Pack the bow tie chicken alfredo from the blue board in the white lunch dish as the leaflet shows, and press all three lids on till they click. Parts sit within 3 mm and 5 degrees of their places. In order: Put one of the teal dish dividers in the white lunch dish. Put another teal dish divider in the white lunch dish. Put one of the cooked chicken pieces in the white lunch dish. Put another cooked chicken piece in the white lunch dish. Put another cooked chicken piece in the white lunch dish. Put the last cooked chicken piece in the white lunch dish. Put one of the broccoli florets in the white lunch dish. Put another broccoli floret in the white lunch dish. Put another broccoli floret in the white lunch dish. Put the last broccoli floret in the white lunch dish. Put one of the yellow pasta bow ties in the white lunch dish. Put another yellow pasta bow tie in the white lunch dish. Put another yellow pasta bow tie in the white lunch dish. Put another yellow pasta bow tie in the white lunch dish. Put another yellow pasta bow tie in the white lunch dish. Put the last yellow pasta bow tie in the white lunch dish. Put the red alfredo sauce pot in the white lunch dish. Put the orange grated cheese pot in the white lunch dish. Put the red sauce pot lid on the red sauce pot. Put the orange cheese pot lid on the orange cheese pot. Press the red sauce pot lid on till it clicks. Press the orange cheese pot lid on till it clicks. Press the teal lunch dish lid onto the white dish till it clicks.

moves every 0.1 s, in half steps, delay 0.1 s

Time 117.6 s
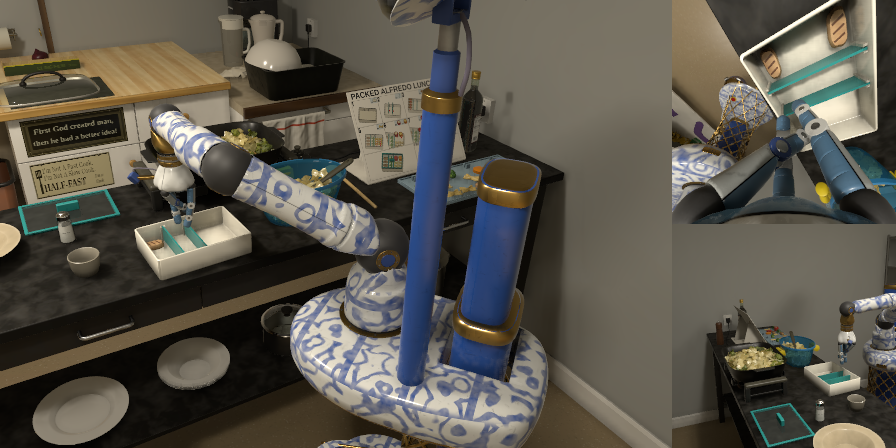C530 R410684569500600500538500592030t500534630i513513656m485508655e455619501

B502510491
B502515486
B503519481
B504524476
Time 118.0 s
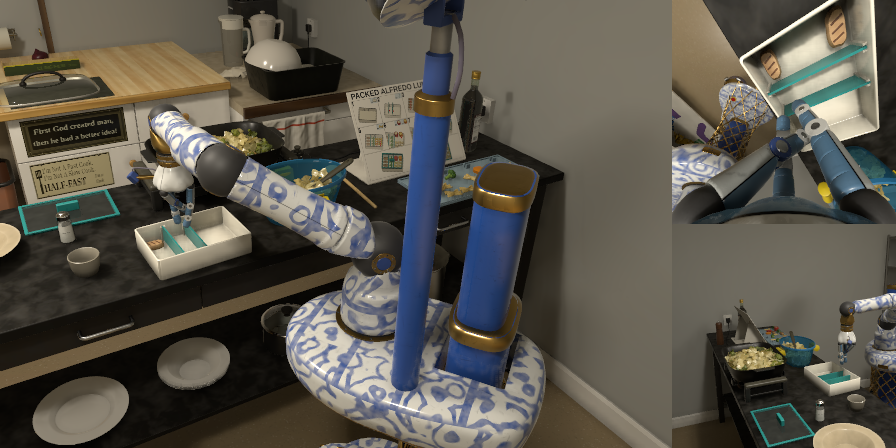C530 R410684569500600500542500591030t500534630i513513656m485508655e452619499

B505530472
B506534468
B507538463
B507542458
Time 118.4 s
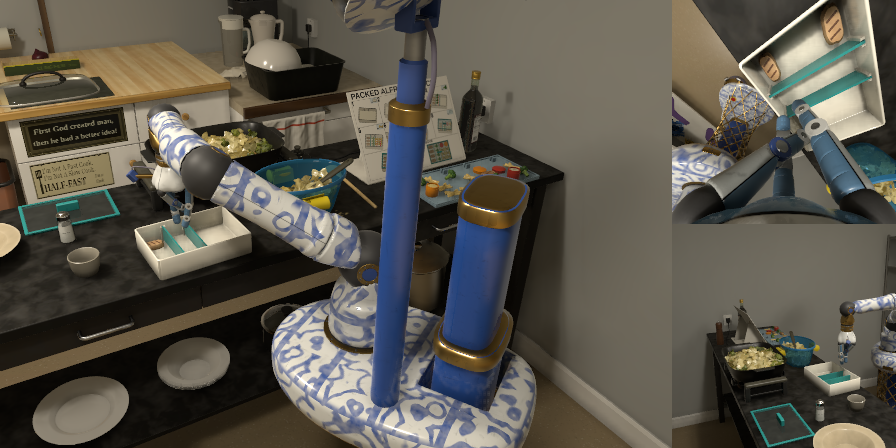C530 R409684569500600500550500587030t500534630i513513656m485508655e444619496

B508546455
B509549453
B510553449
B511556446
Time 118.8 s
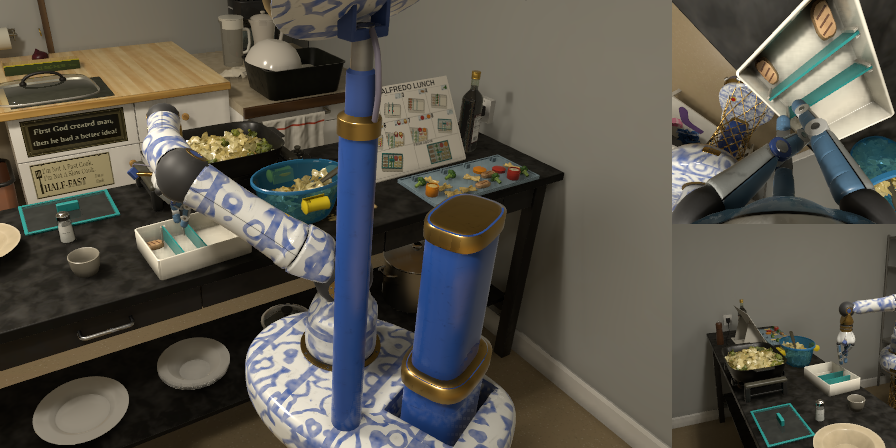C530 R408684570500600500562500579030t500534630i513513656m485508655e432619492

B511557444
B512560442
B512561441
B513563439
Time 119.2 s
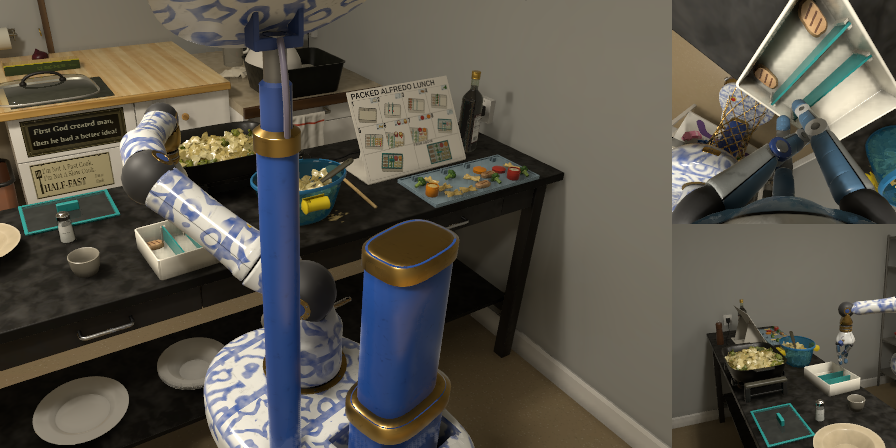C530 R407684571500600500574500567030t500534630i513513656m485508655e418619490

B512562439
B513564437
B513564438
B513564439
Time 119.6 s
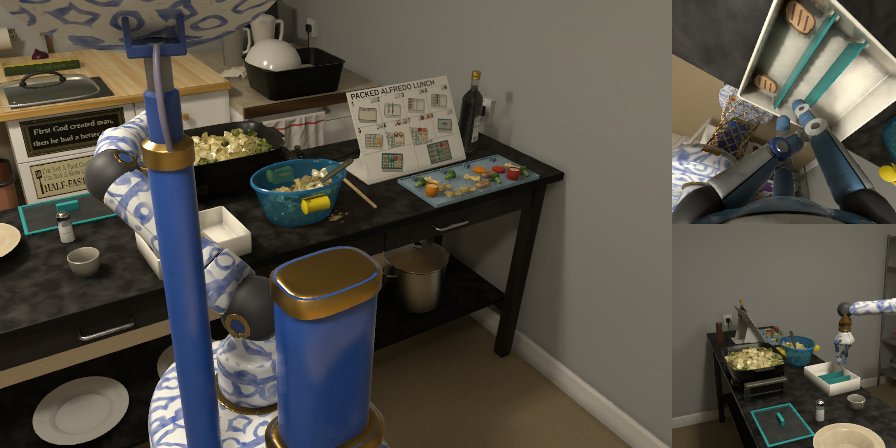C530 R406684572500600500585500553030t500534630i513513656m485508655e402619491

B512563439
B512561440
B512559442
B511558444
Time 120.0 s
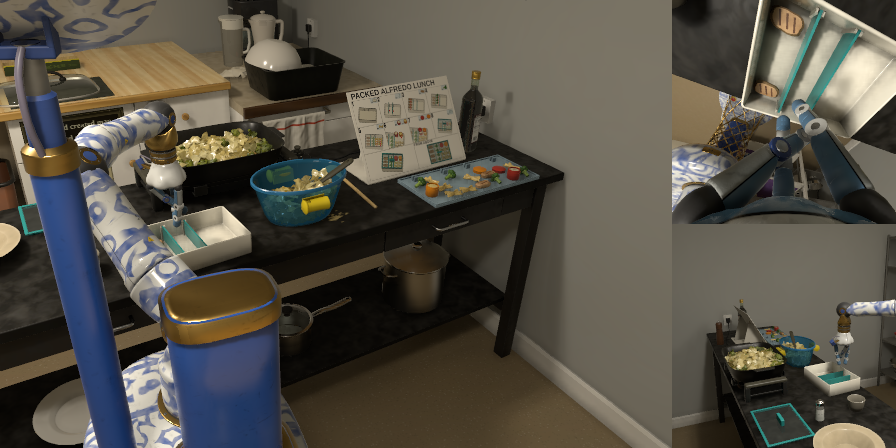C530 R405684573500600500593500537030t500534630i513513656m485508655e387619494

B510555447
B510552449
B510549452
B508546456
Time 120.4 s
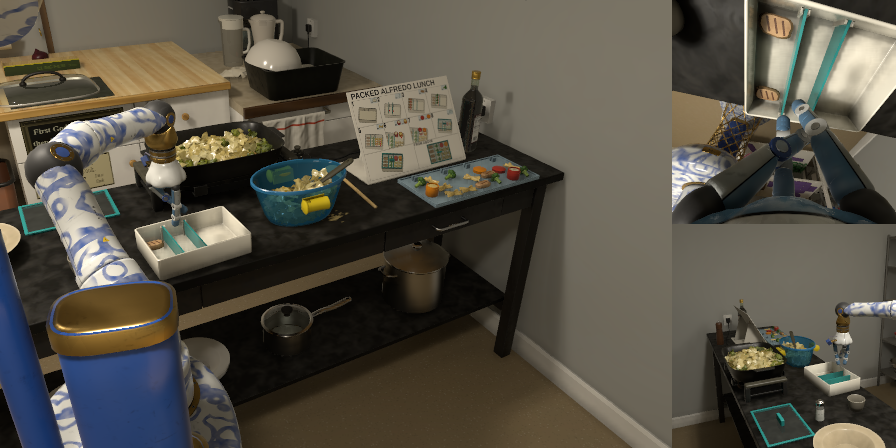C530 R404684575500600500597500522030t500534630i513513656m485508655e375619499

B507542460
B507537464
B506533467
B505529472
